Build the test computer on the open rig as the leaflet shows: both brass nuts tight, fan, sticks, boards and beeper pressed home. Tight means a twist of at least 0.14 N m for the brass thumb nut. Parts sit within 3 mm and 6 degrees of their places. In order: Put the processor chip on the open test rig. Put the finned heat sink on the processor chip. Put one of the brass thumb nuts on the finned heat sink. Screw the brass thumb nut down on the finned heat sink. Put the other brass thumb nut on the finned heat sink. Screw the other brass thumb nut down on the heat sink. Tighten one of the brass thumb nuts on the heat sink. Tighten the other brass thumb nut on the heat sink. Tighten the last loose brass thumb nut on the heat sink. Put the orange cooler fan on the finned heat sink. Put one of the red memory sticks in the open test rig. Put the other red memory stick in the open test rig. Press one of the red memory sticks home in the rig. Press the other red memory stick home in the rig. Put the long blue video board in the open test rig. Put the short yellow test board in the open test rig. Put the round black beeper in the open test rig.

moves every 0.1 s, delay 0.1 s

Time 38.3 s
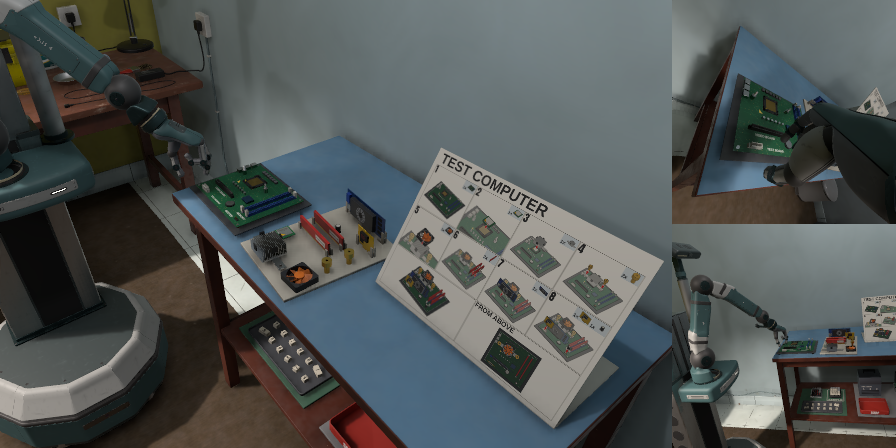C536 R414662522505599490599496509028t515517624i515577625m506544574e313558524

R545505471486489495500
R545506471485490494500
R545506471485490494500
R544506470485490495500
R545506471484490495500
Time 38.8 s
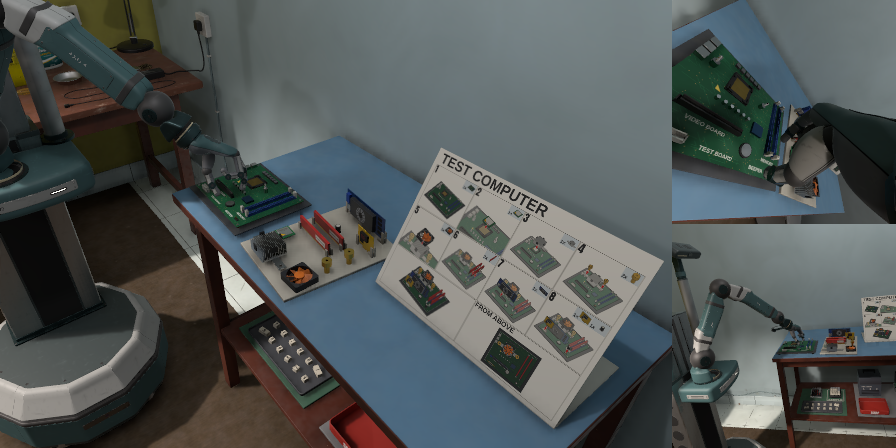C536 R439664506518593467595492529028t515517624i515577625m506544574e332566520

R544506471484490496500
R544506471484490496500
R545506471483490496500
R542506473484491496500
R526504483490494497500
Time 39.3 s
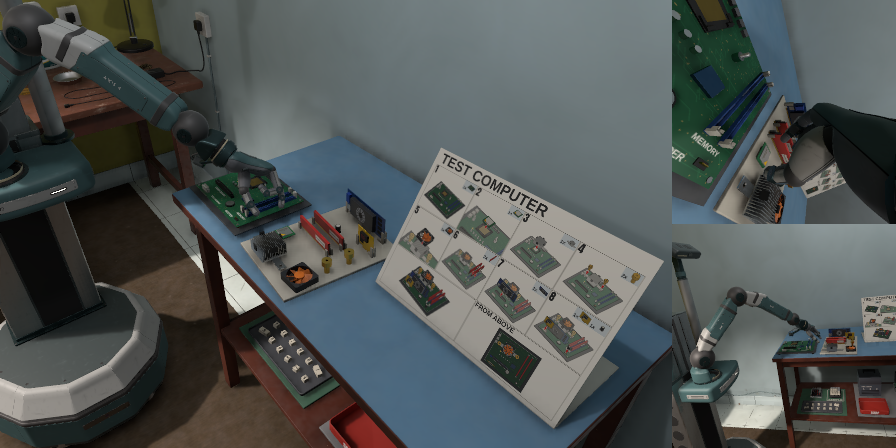C536 R463666490531579447588498548028t515517624i515577625m506544574e348578514

R509501494496498498500
hold
hold
hold
R500501500
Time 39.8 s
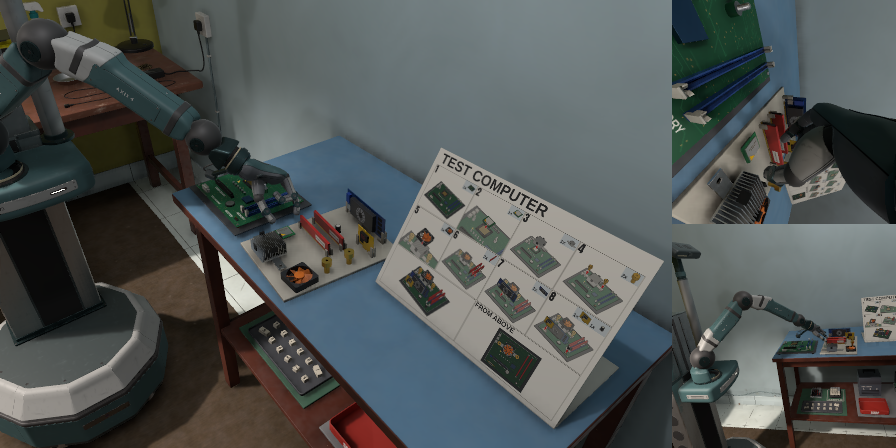C536 R470667485536573442585500552028t515517624i515577625m506544574e353583513

hold
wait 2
R499513500
R498523500499499499500
R499525499
R499519499
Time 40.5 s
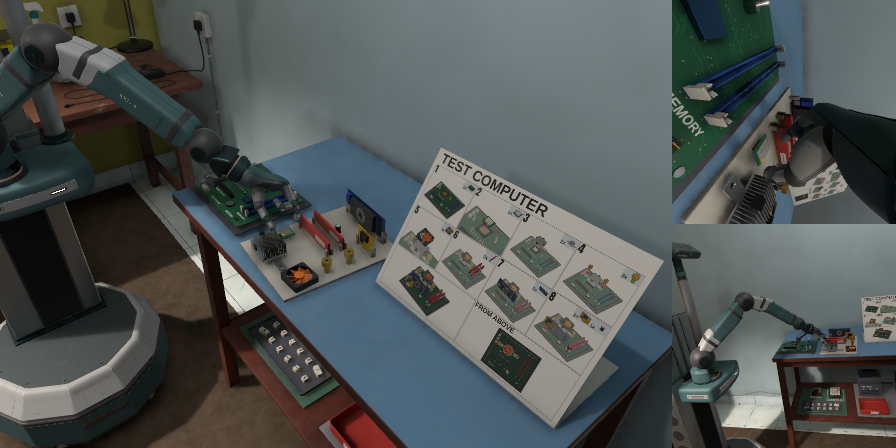C536 R469673485537572441585500553028t515517624i515577625m506544574e354585513

R499513500
R499510500
R500506500
hold
hold
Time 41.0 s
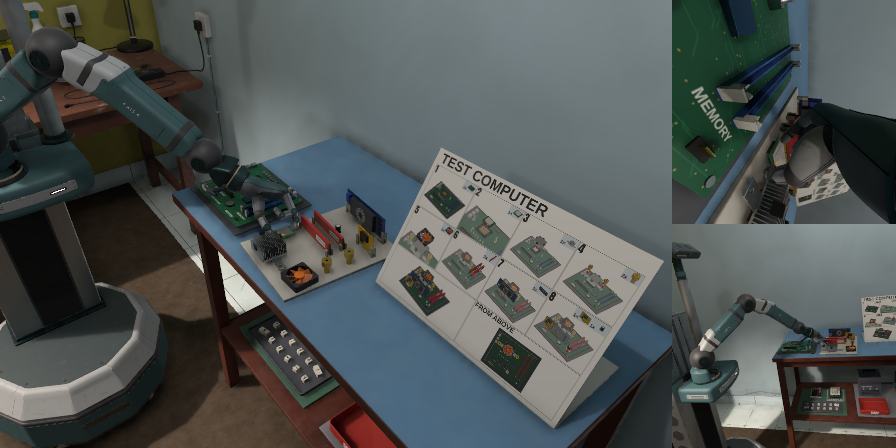C536 R469677485537572441585499553027t515517624i515575625m506544574e356587512

Rt500506500i500496500
hold
Ri500496500
Rt500501500i500496500
Rt500502500i500498500m500500499
Rm500500498
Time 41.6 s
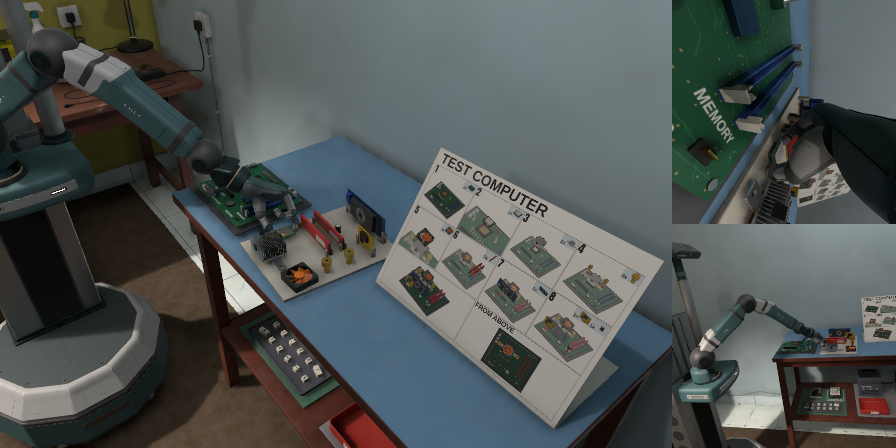C536 R469678485537572441585500553021t515521624i515571625m506544574e356587512

Rt501504500i501498500m500500497
hold
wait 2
R501500499509506505500
R502499498517513509500
R502499497520516510500
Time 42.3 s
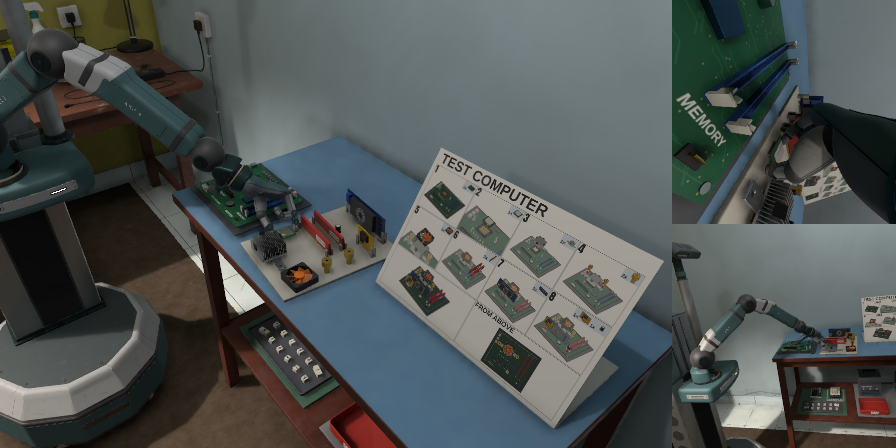C536 R469678485530578445588499548020t515522625i516572626m506544571e356588512

R502499498518516508500
R502500498517516506500
R501500498516516505500
R500500498514516503500
R501501497514516502500
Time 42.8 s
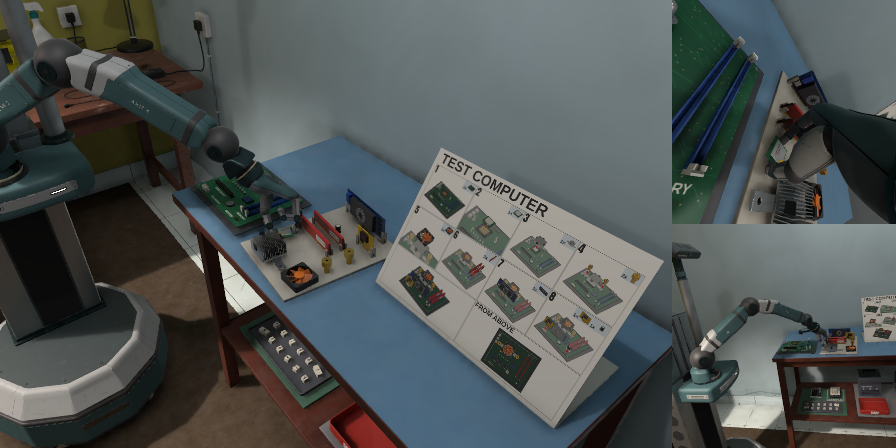C536 R469678485506595468598500519020t515522625i516572626m506544571e359592510

R501501497513516501500
R501501498512516500500
R500501498512516500500
R500501498512516499500
R500501498512516498500
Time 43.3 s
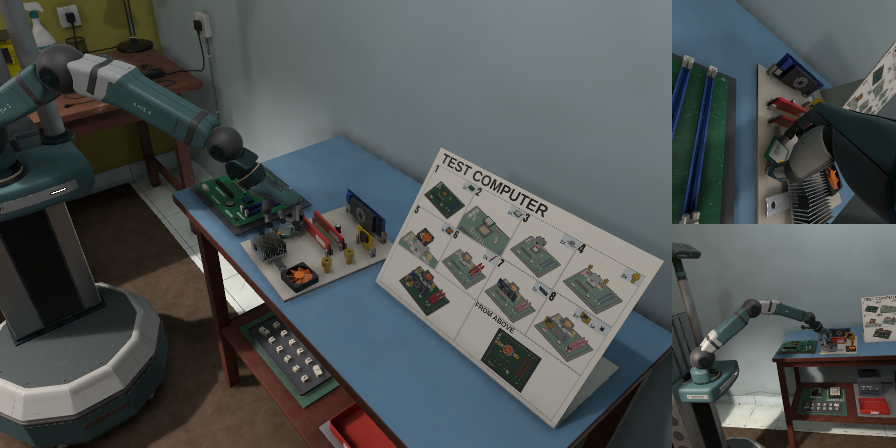C536 R469678485499600493599500486020t515522625i516572626m506544571e360594508

R500501498511516497500
R500501498511516497500
R500501498511516496500
R499501499511516495500
R499501499511516495500
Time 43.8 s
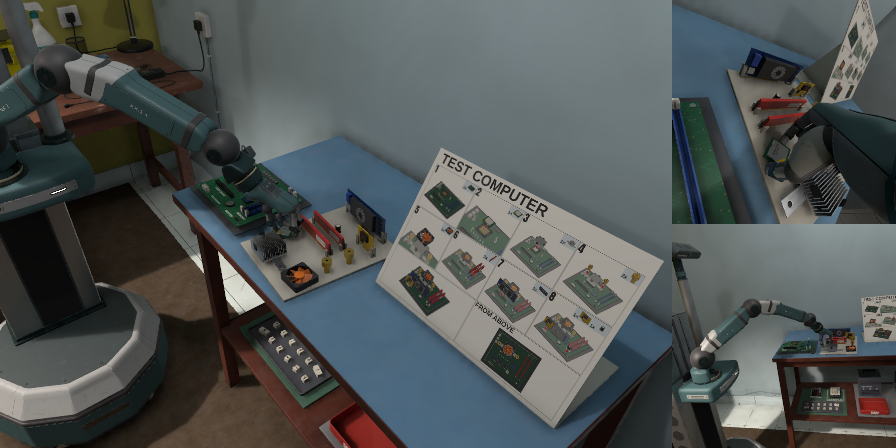C536 R470678485505599511592500460020t515522625i516572626m506544571e360594507

R499502499511516494500
R499502498511516493500
R497502498511516492500
R498502499511515491500t501502499
R499502500507510494500t500501500i500499500
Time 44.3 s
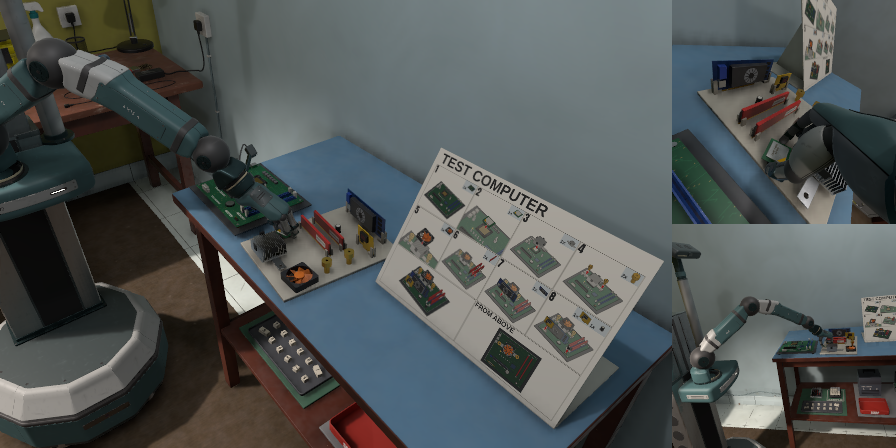C536 R470678485523593527576500435020t515522625i516572626m506544571e358591507

Rt500499500i500501500
Rt500497500i500503500
Rt500495500i500505500
hold
Ri500501500m500500501
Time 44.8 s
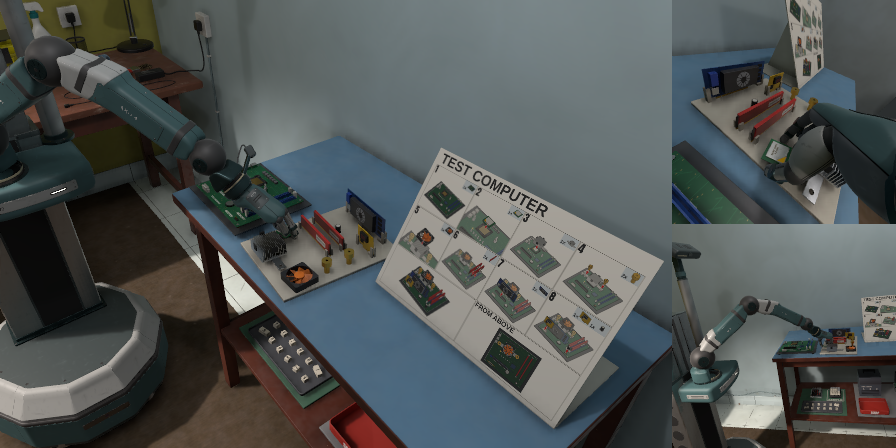C536 R470678485528591530572500431026t515519625i516576626m506544571e357590507

Rt500499500m500500502
Rm500500503
hold
Rt500501500
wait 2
R500496500497497500500t500499500i499501500
R500491501493492500500
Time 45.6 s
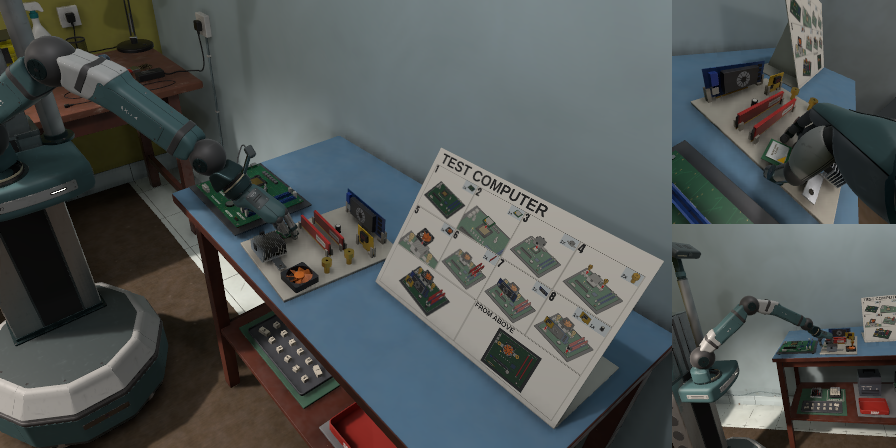C536 R470678485528591530573500431027t515518625i516576626m506543574e357590507

R500491502486485501500
R500495502481480501500
R501499503478478501500
R501500504478477502500
R501500504477478502500
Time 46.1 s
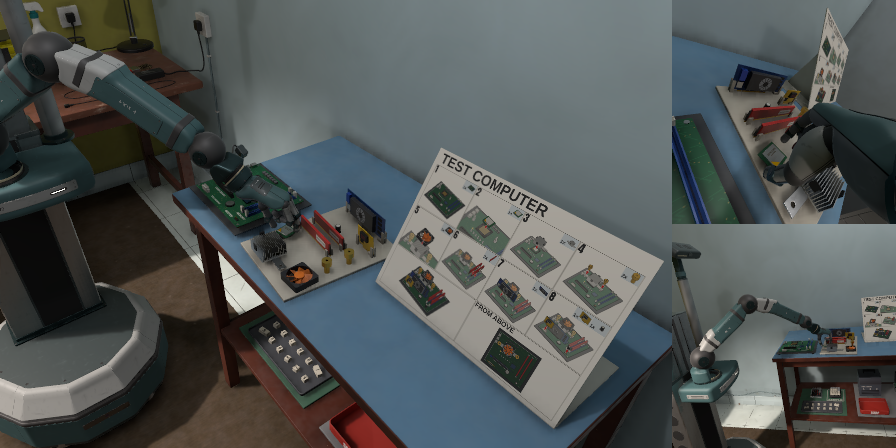C536 R470675485520598508590484460028t515517625i515577626m506544574e356588508

R500499504477478501500
R499500504477478501500
R499500504477479502500
R499501504477479502500
R499500504476479501500
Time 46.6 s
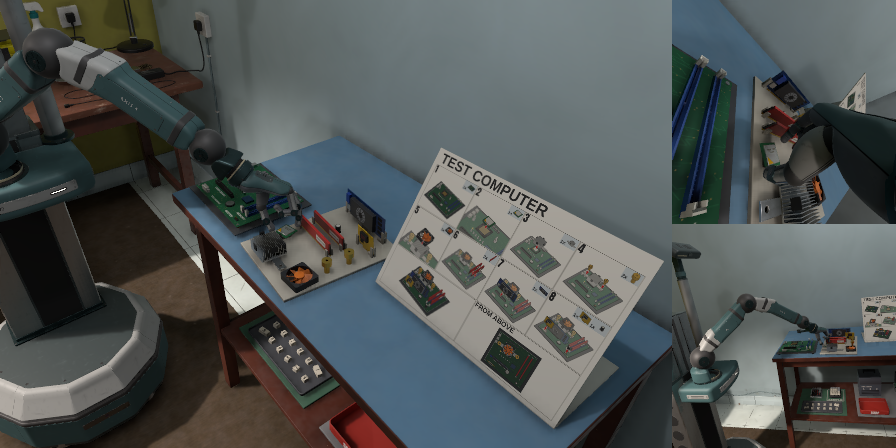C536 R469674486521594474598481507028t515517625i515577626m506544574e355587510

R499501503476479501500
R499501503475480501500
R499502503475480501500
R498502502477482501500
R499502501485489500500
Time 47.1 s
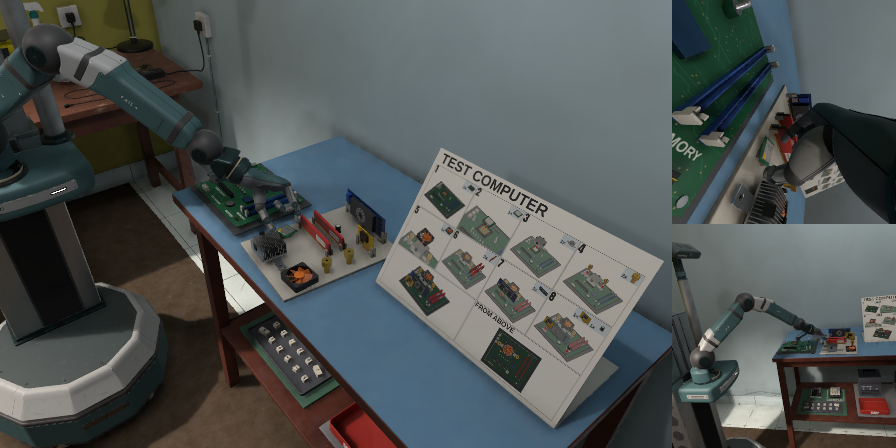C536 R470673486534576445588495548028t515517625i515577626m506544574e355585512

hold
hold
hold
R501507500
R502512501
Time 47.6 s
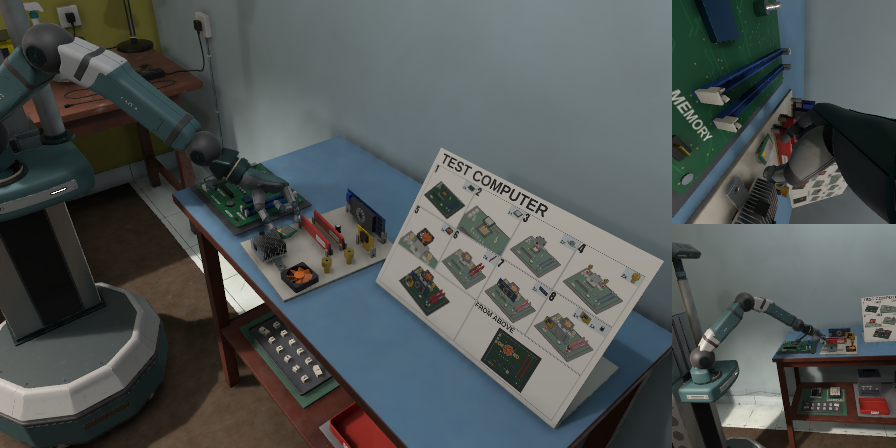C536 R470674486538571441584500554028t515517625i515577626m506544574e355586513

R501513501
R500510500
R500508500i501502500
R501506500500500501500i501503500
Rt500506500i501495500
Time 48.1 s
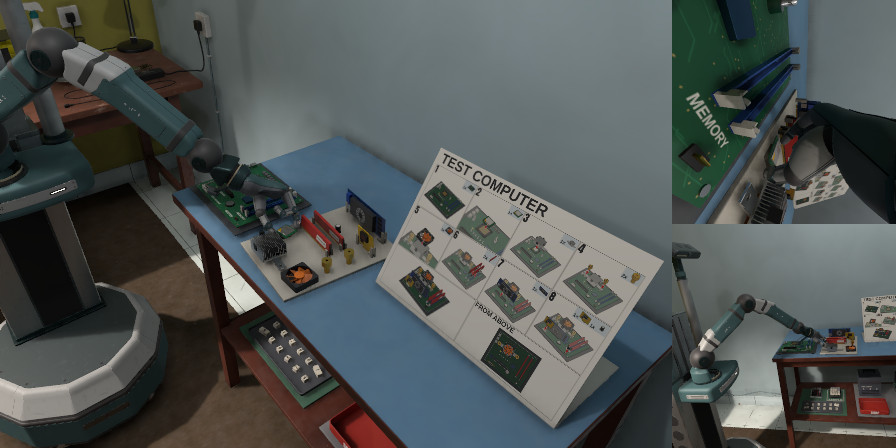C536 R470677486539571441584499554026t515517625i514573625m506543574e356587513

hold
Rt500506500
Rt500501499i501500500
Rt501503499i501498500m500500499
Rm500500498
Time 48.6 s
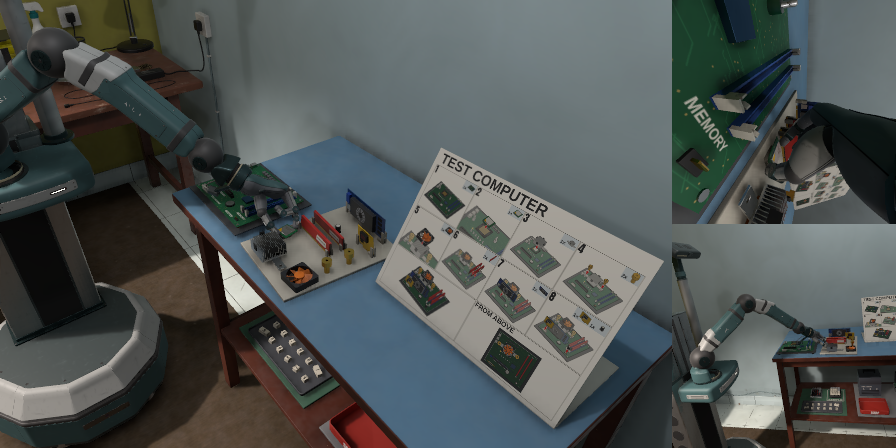C536 R470677487539571441584499554021t515521624i515570625m506543574e356587513

hold
Rt501503500m500500498
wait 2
R500503496509507506500
R501502494518514511500
R501502494521517511500
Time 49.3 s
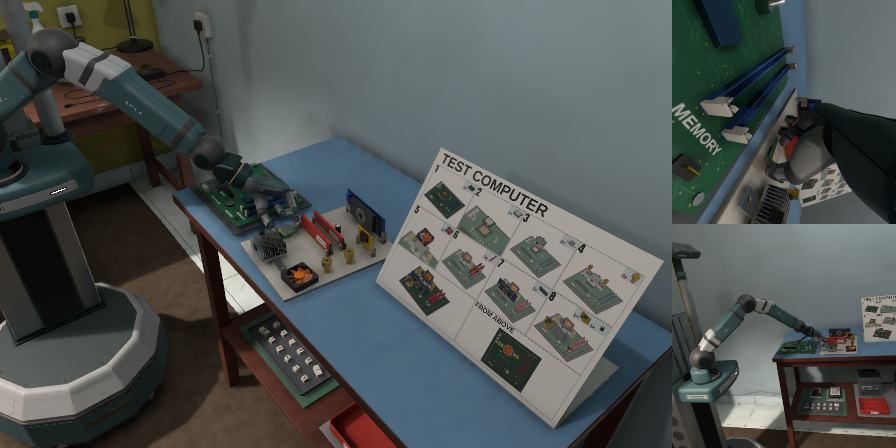C536 R470677487532577445587499549020t515522624i515570626m506543571e356588513

R500500494519517509500t500503500i500497500m500500499
R499499495517517507500
R500500495516517505500t500502500
R500500496515517503500t500502500i500497499
R500501496514517502500
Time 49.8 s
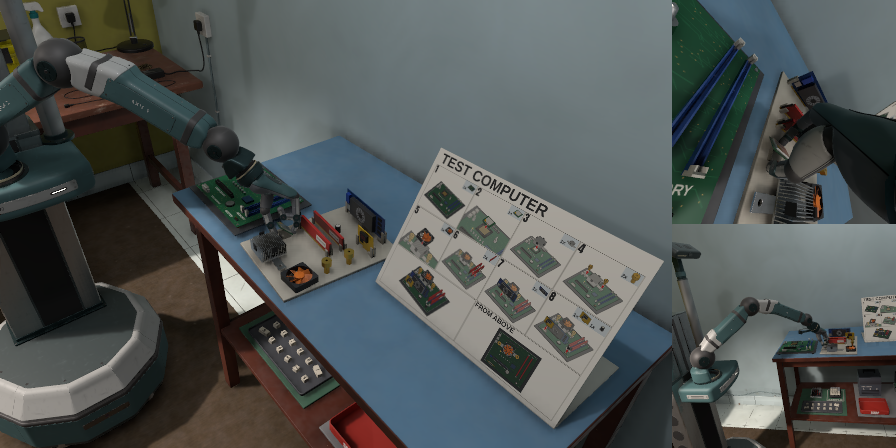C536 R469678485506595468598500519015t515525624i515568626m506543570e359592510

R500501496513517501500i500497499
R500501496513517500500
R500501497512517500500t502501500
R500501497512517499500
R499502496512517498500
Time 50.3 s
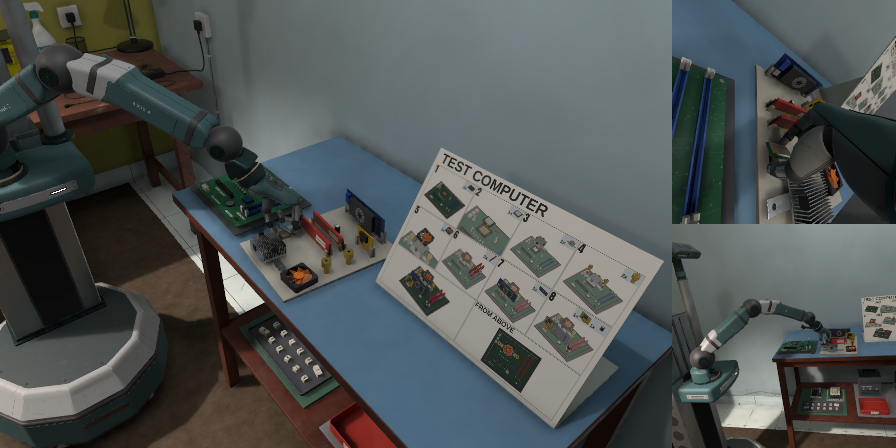C536 R469677485499600492599500488016t514525625i515567625m506543570e360594508

R499502496511516498500i500498500
R499503497507510498500t499501500i500499500
Rt499498500i500501500
R499503499500500500500t499496500i500504500
Rt499494500i500506500
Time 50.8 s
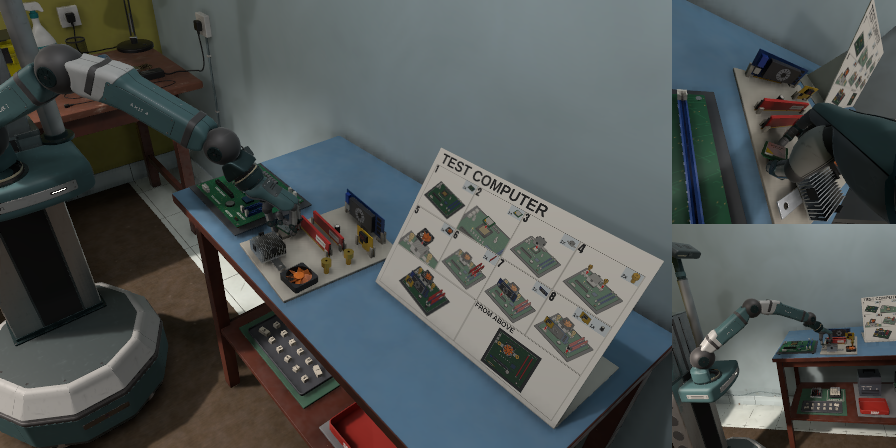C536 R469677484502600504595500470016t515524625i516568625m506543570e360594507

Rt500493500i500508500m500500502
Rt500496500m500500503
Ri500502500m500500503
Rm500500502
hold
Rm500500501
